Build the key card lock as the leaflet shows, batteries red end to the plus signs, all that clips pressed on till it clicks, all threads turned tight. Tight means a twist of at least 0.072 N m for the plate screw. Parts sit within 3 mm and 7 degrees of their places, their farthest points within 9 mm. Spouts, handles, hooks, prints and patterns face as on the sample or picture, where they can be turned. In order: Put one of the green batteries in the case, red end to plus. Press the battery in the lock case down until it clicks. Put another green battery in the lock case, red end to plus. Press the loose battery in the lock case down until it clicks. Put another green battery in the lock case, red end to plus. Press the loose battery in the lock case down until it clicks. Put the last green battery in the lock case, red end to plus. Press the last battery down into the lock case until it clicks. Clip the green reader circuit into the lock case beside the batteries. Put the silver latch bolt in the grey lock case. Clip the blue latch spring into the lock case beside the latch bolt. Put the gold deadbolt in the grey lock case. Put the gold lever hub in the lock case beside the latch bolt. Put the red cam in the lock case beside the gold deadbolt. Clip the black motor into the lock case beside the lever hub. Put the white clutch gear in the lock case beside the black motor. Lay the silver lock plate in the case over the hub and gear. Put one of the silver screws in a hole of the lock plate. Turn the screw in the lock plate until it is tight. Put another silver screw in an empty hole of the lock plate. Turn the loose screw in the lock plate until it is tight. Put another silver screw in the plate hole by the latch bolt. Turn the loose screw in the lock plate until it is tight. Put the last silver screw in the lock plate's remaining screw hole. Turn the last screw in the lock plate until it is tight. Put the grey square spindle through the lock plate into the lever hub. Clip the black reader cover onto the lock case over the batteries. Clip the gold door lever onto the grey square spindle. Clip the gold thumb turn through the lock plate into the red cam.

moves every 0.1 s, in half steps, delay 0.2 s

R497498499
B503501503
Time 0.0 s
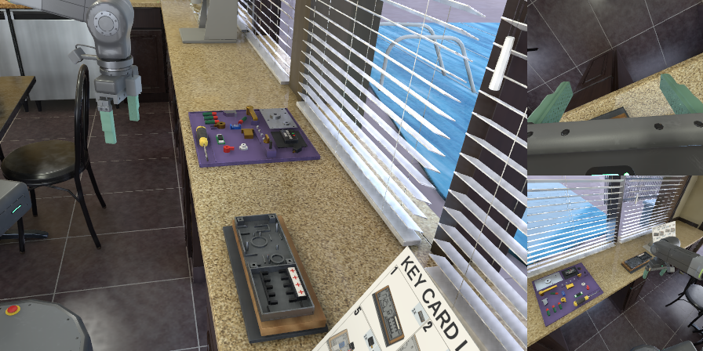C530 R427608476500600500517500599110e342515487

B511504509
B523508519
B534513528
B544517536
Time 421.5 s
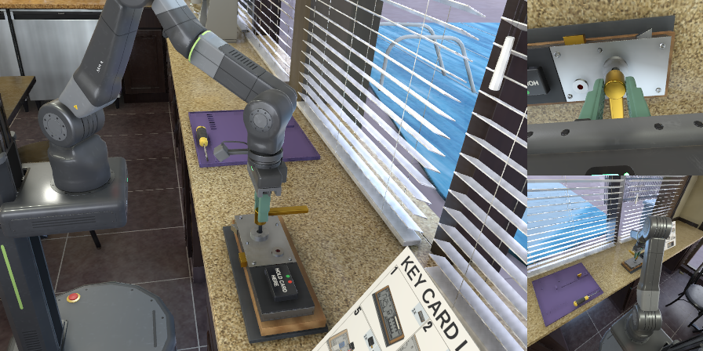C530 R504641447499600500479500598025e441532492

R496508502
R498506501
R498502501
hold
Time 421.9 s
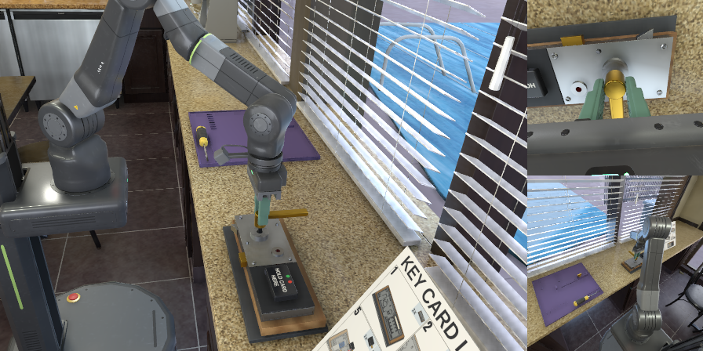C530 R504644447499600500479500598025e442533492

hold
R496504502
R498512501
R498514501
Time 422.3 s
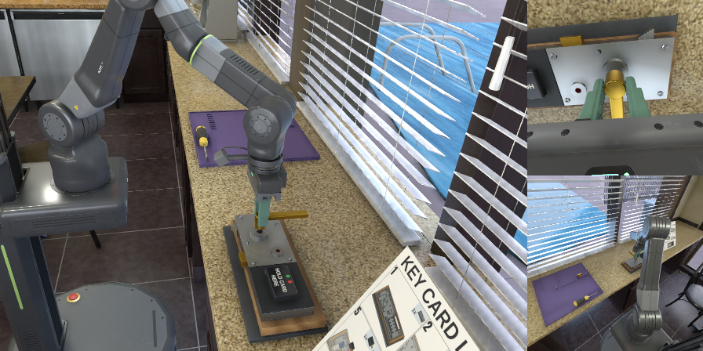C530 R504645447499600500479500598025e442533492

R498514501
R496514502501500497500
R498514501
R498518501
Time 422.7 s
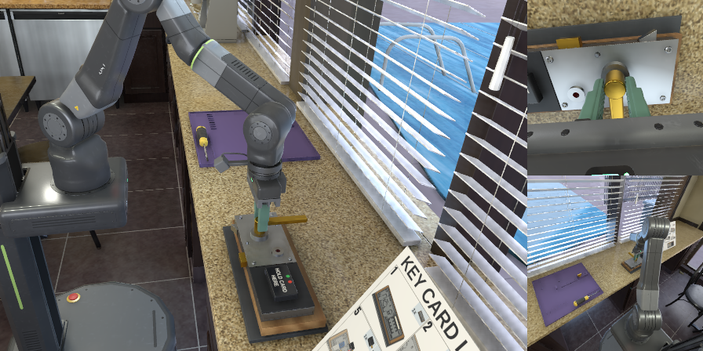C530 R504648447499600500479500598025e443534491

R499524503
R499528503
R498532501
R498532501
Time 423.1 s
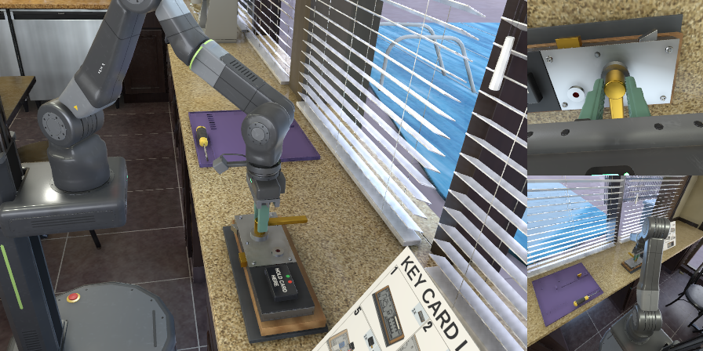C530 R504648447501600500479500598025e443534491

hold
hold
hold
R498514501
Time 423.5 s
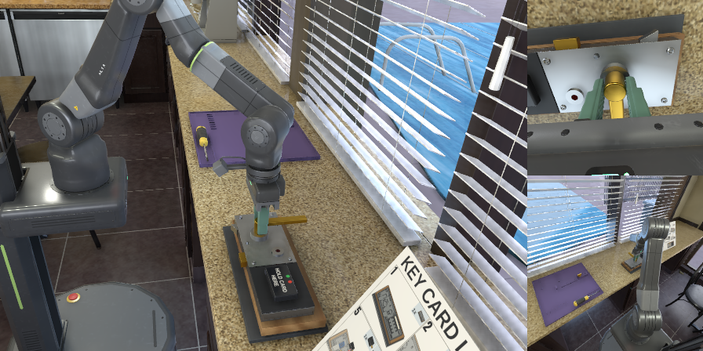C530 R504649447501600500479500598025e444535490

R498508501
R498504501
R498500501
R498498501
R498496501
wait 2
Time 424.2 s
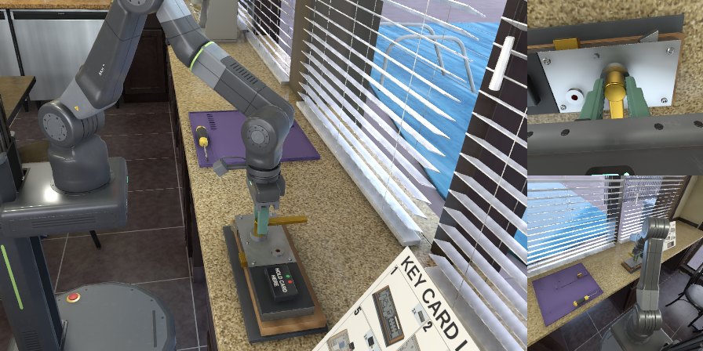C530 R504649447501600500479500598025e443535491

R498498501500500500510
R498498501500500500505
hold
R498500501
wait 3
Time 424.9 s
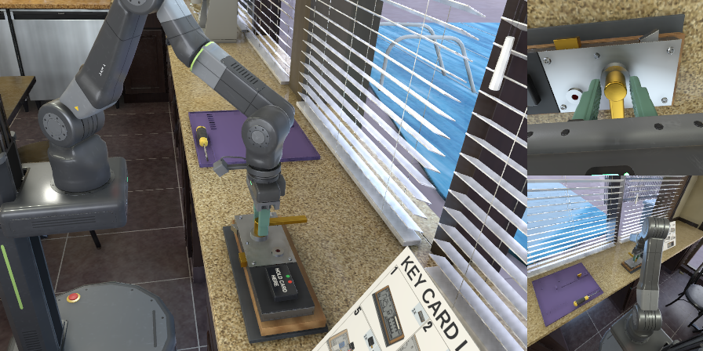C530 R504649447501600500479500598035e444535490

hold
R498470501
R498448501
R496458502
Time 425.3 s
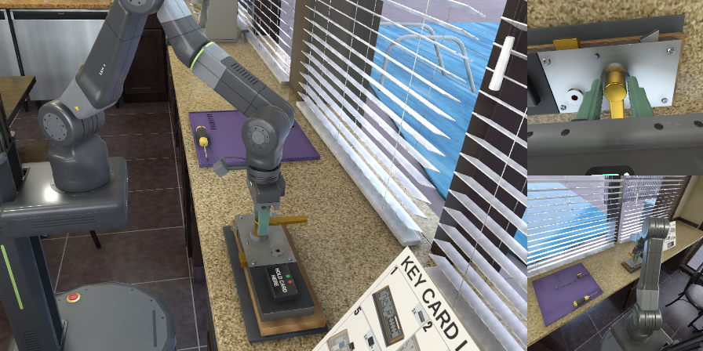C530 R504647447500600500479500598030e443534491

hold
hold
hold
R499494519500506500488
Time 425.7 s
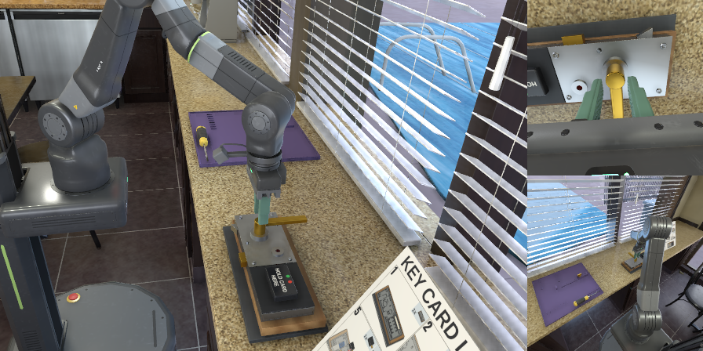C530 R504642447501600500479500598030e441532492

R499488541500514500500
R501488565498522501500
R503494582500528500500
R502498597500532500500
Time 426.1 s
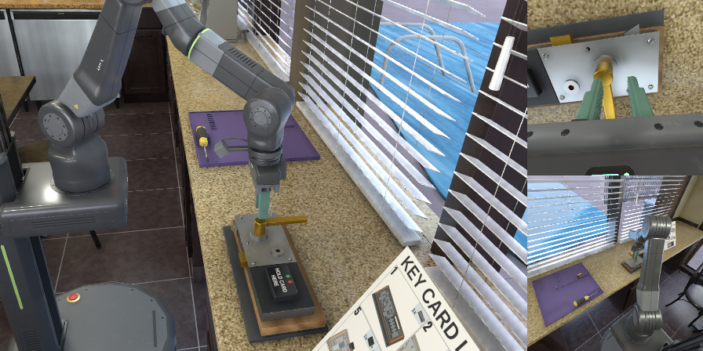C530 R504641453500600500486500599026e440531494

R502498606500534500500
R504498609500536500500
R504498609502536499500
R503498607502536499500
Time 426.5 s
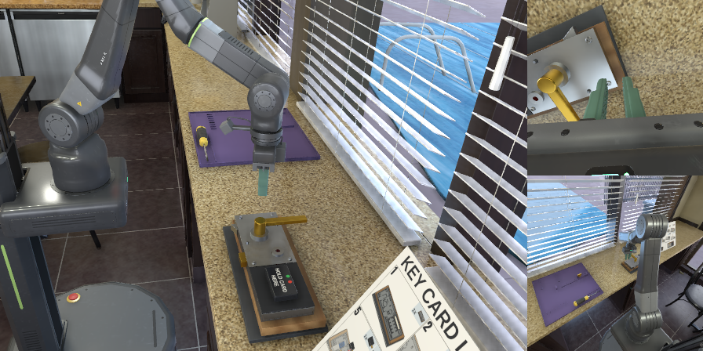C530 R505641474500600499510501599018e437528504

R503498607500538500500
R505498606500538500500
R503498607502536499500
R503498607502536499500
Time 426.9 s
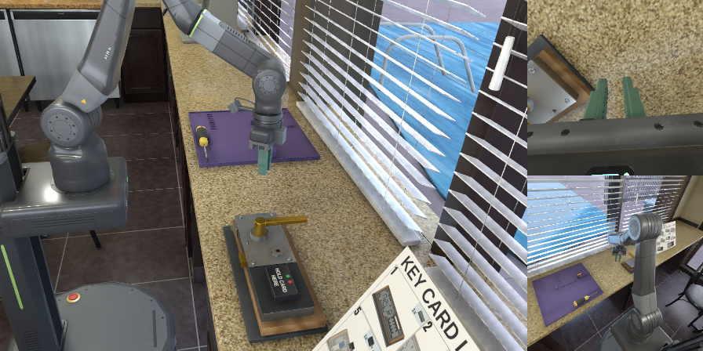C530 R506641500500600499540501592018e435525517

R504498609502536499500
R504500609502536499500
R503500607501538502500
R504498605501538502500
